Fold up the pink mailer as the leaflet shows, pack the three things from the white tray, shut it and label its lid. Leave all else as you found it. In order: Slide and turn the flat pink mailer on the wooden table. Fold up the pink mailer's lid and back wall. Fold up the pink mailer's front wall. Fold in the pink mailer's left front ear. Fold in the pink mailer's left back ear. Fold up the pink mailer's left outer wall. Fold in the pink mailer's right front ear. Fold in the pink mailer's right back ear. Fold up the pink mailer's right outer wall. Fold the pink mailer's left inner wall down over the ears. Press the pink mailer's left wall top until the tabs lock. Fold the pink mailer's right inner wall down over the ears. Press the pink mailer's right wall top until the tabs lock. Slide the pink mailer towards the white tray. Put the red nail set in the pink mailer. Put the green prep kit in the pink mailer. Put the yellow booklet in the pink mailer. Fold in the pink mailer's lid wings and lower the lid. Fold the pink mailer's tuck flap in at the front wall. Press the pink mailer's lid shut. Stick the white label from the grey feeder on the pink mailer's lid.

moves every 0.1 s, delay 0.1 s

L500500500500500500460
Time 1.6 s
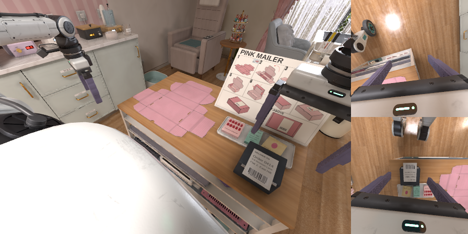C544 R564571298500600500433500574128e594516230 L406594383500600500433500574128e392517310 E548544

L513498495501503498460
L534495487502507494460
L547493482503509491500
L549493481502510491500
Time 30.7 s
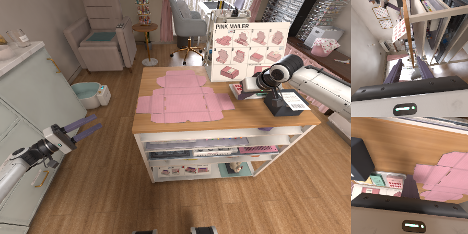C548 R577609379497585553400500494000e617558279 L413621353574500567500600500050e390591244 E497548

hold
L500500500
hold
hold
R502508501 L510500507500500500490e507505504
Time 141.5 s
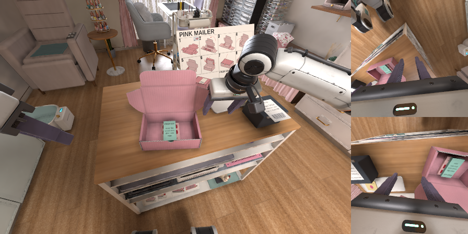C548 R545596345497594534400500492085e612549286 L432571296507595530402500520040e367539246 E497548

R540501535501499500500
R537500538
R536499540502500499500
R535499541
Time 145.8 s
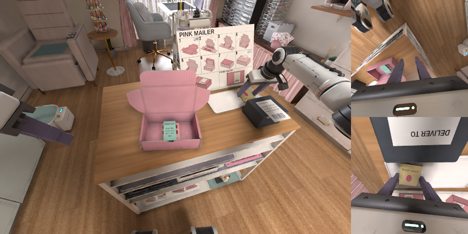C548 R593618396496593537401500490073e597553296 L432571296506595530402500520040e367539246 E497548

hold
R500500500500500500497
hold
hold
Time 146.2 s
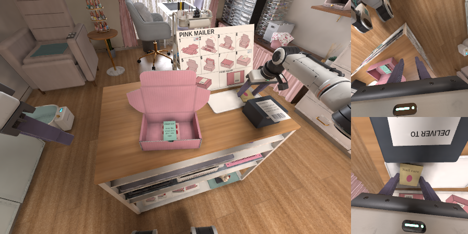C548 R593618396496593537401500490070e597553296 L432571296506595530402500520040e367539246 E497548

hold
hold
R500491500
R500479499e507488499
R499463499
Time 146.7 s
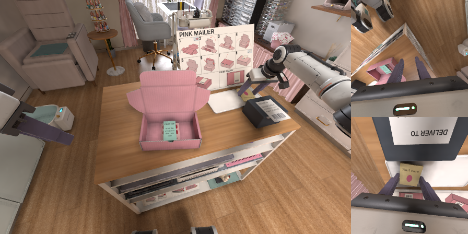C548 R593614396496593537401500489070e598551296 L432571296506595530402500520040e367539246 E497548

R496454496
R485461484
R476475471500501500500
R470489463
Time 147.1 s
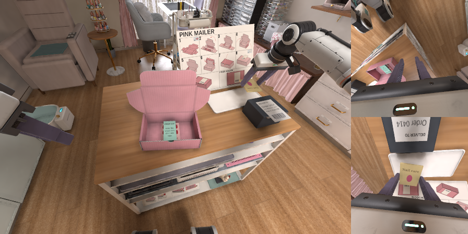C548 R587597389497593538400500490070e606546291 L432571296506595530402500520040e367539246 E497548

R466498460
R465501459
R465501458499501501500e514500487
R465501458
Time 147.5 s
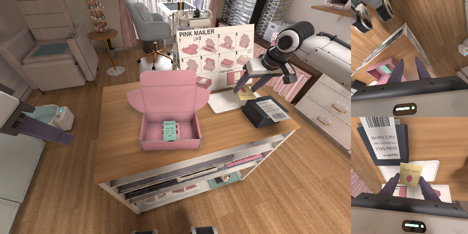C548 R572596371497592538400501491070e615547284 L432571296506595530402500520040e367539246 E497548

R464501459
R464501459
R465501459499501500500
R464501459
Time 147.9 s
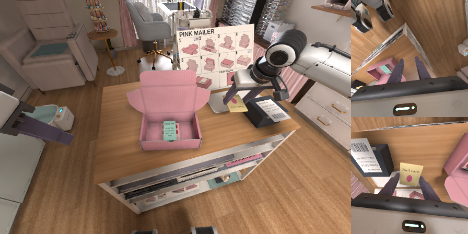C548 R556596353498592538400501493070e616548282 L432571296506595530402500520040e367539246 E497548

R462501460
R458501466
R454502474499501501500e474503522
R450502484e465502527
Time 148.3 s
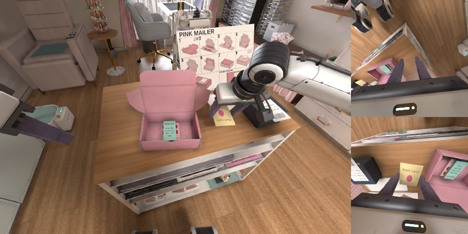C548 R538597338498592538400500494070e609550289 L432571296506595530402500520040e367539246 E497548

R448501492
R446501496499500500500
R446501498
R447502498
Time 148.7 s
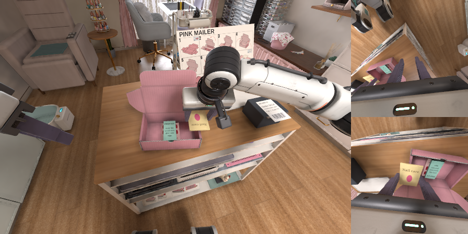C548 R514597335498593537400501494070e588551300 L432571296506595530402500520040e367539246 E497548

R449505498
R458518499e463505507
R471530499
R486527499
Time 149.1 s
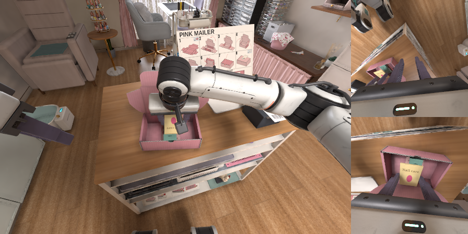C548 R496605335499593537400501494070e571555304 L432571296506595530402500520040e367540246 E497548

R495517499
R500511500
R501509500500500501508
R501506500
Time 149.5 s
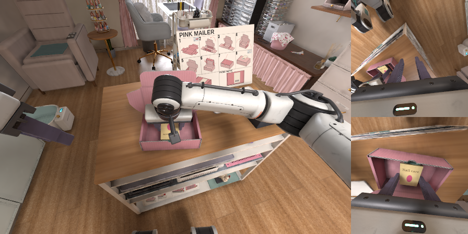C548 R495611334498593537400500494070e570558303 L432571296506595530402500520040e367540246 E497548

hold
hold
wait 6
R500498500 L500498500
R500494500e500492501 L500494500e500494501
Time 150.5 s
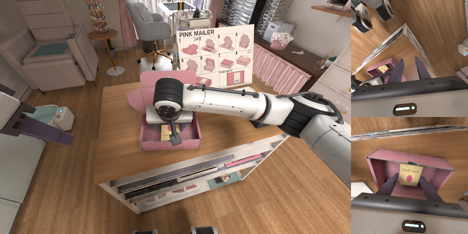C548 R495611334498593537400500494078e571558303 L432571296506595530402500520040e367539246 E497548

R500487500e500485501 L500487500e500487500
R501480500e499482500 L500481500e500483501
R500475500e499479500 L500476500e501480503
R500476500e499478500 L500476500e501478502
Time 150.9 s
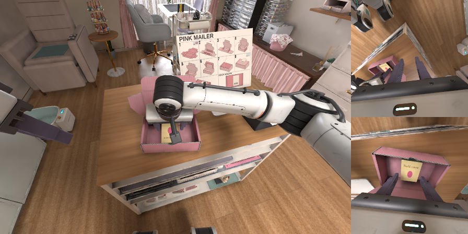C548 R495610335498593537400500494078e571557303 L432570296506595530402500520040e367539247 E497548

R500478500e499478500 L500477500e500478500
R500479500e500478500 L500478500e500478500
R500479500e499478500 L501479500e500478500
R500479500e500478500 L501479500e500478500
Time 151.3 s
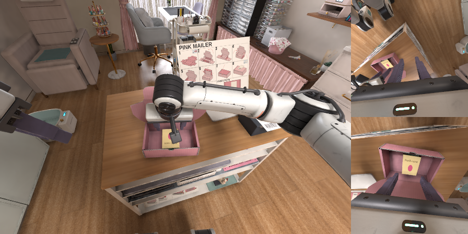C548 R495610335498593537400500494078e571557303 L432570296506595530402500520040e367539247 E497548

R500479500e500478500 L500479500e500478500
R500479500e500479500 L500479500e500479499
R500480500e500480500 L500480500e500479499
R500485500e500482500 L500485500e499481497
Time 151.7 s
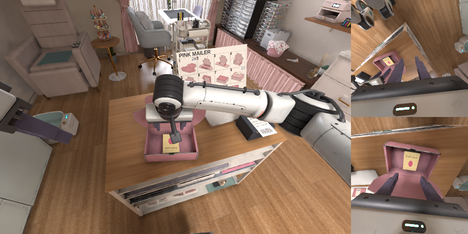C548 R495610335498593537400500494078e571557303 L432570296506595530402500520040e367539247 E497548

R500492500e500488499 L500492500e499487497
hold
hold
hold
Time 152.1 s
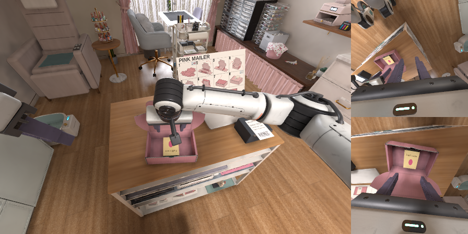C548 R495612334498593537400500494078e571558303 L432572296506595530402500520040e367540246 E497548

hold
hold
R512496499498490497462 L506509511498511502500
R525493498497479495500 L512520522497521504500
R530492498496476495500 L515524526496525505500
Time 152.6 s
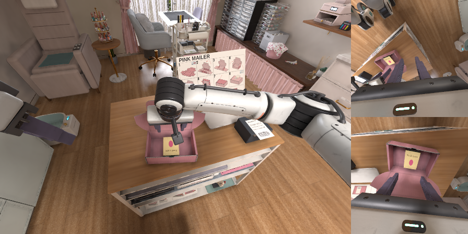C548 R499610334497593535401503483078e577556303 L434575300508596527405499531040e369543252 E497548

R529492498495476495500 L515523525497525506500
R528492498495476495500 L514523525497525505500
R529492497496476495500 L514523525497525505500
R529492497496476494500 L514522525497525505500
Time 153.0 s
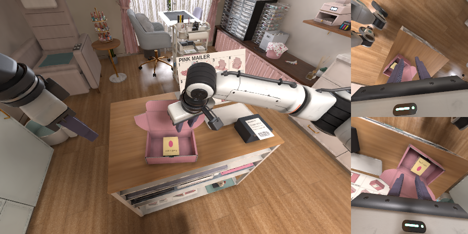C548 R512607333492596527415507448040e592552299 L440585311509598518424495565040e376549264 E497548

R529492498495476494500 L514522525497525505500
R529492498495476494500 L514521526497524505500
R530492498496476494500 L515518527497524506500e524500527
R530492498496476495500e518488491 L517511528497525506500e526490528
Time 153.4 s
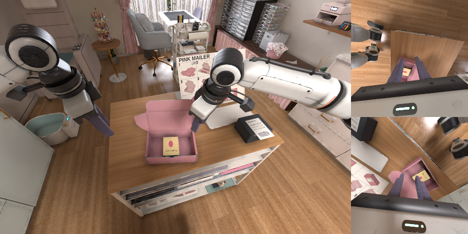C548 R525603332492598517440509420040e601548295 L447595322507599509454495589040e386551276 E497548

R530492499496476495500 L519504529497525505500e528486528
R526490504496476494500 L520498530498522504500
R518488510495476494500 L521494530498518503500
R504488516495476494500 L522492530499511502500
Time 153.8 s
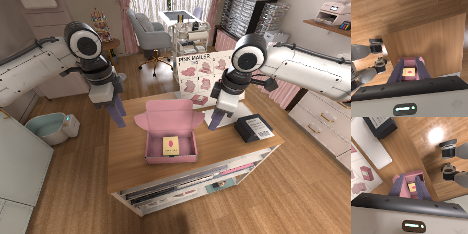C548 R537599333495600508474507404040e605543293 L455596335501600502489498599040e400546288 E497548

R490491520496477495500 L521495529
R483493522498483496500 L516507523
R481494522499491498500 L511517516
R480495523500496499500 L506514508
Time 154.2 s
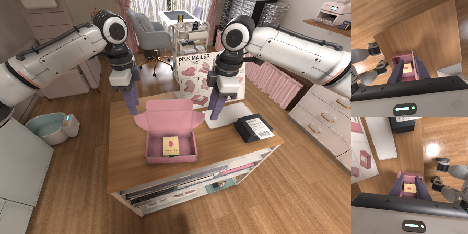C548 R532595342500600502503502400040e592540300 L463597346500600501495499600040e412545294 E497548

R480499522
R485509516 L500500501
R492518510
R497514505
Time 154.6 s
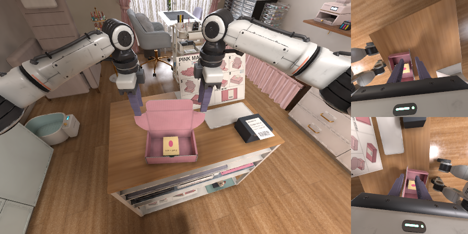C548 R525597350500600501506501400040e583541303 L464599348500600501495499600040e413546294 E497548

hold
R499500500
hold
hold
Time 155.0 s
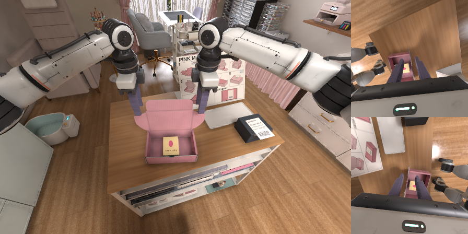C548 R524599351500600502505502400040e582541303 L464599348500600502495498600040e412546294 E497548

hold
L500500499
L500500498
hold
hold
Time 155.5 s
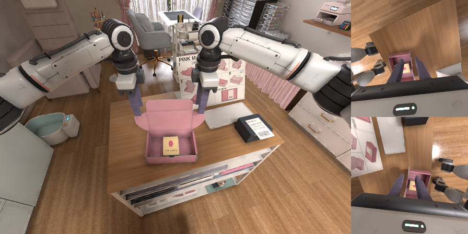C548 R524599351500600502505502400040e583541303 L464599347500600502495498600040e412546294 E497548

hold
R500507501499500500500 L500507501499500500500
R500514502498500500500 L500514502498499500500
R500518503498500500500e496503501 L500517502498499500500
R500517503498500500500e495505501 L500517502498500500500
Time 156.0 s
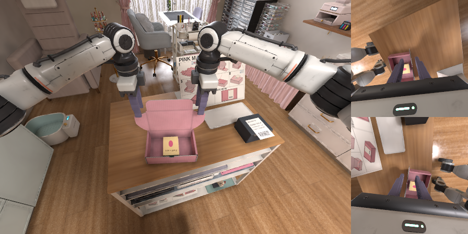C548 R524603351500600500505500400040e581543304 L464603348500600499494501600040e413548294 E497548

R499516502498499500500e494507501 L500517502498500500500
R500516502498499500500 L500516502498499500500
R500510501 L500509502
hold
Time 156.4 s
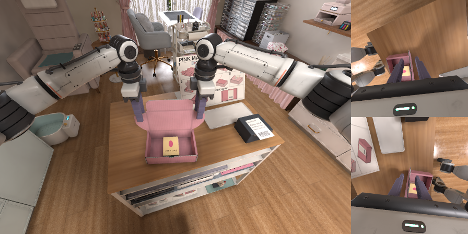C548 R524611352500600497506497400040e579546304 L464611349500600496493504600040e416551294 E497548

hold
R500499501500500500460 L499500500500500500460
hold
hold
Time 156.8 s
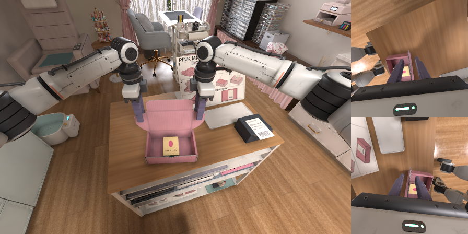C548 R524611353500600497506497400040e579546304 L464611349500600496493504600040e415551294 E497548

hold
hold
hold
hold
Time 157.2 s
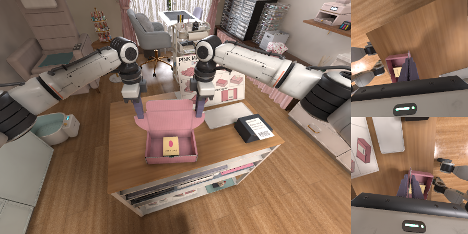C548 R524611353500600497507497400002e579546304 L464611349500600496493504600002e415551294 E497548

hold
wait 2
R500500496501514500500 L501500495501487500500
R500500492502528500500 L502500491503473500500
R499500489503535500500 L503500490503465500500
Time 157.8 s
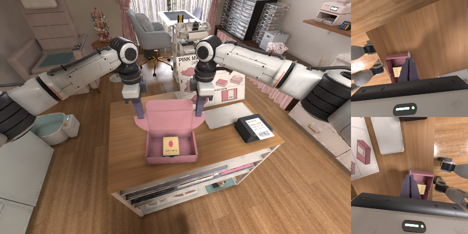C548 R524611351500600498492498400002e581547303 L464611347500600498479502598002e413552293 E497548

R497501488503539501500 L504500490503460500500
R496501489503543501500e509503497 L506501489504457499500e492506495
R494501489504545502500e507502497 L507501489504455498500e494506496
R493501490504546503500 L509501491504455497500e498508497
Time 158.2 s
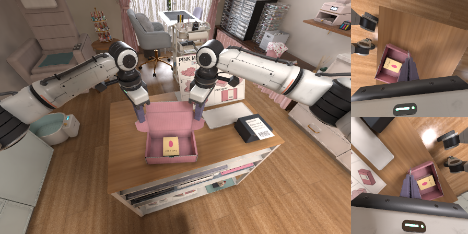C548 R523611347500600505436503423002e586548302 L466611343499600505427496568002e410555291 E497548

R492502491503545504500 L509502492504456497500
R492502493503539504500 L508502494503460496500
R493501495502533504500 L508501496503467496500
R495501497502525503500 L506501498502476497500
